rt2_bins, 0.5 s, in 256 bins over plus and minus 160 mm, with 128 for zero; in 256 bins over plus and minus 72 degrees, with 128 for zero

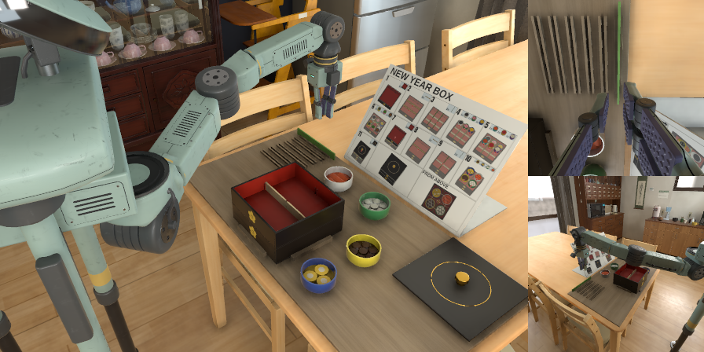R 782 398 860, -1 -1 -100, 97 23 -1, 17. Base. Camera 241 -670 1523, 25 76 -60, 94 -34 -3

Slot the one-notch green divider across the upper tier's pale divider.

0 130 130 122 128 128 128 219 128 128 128
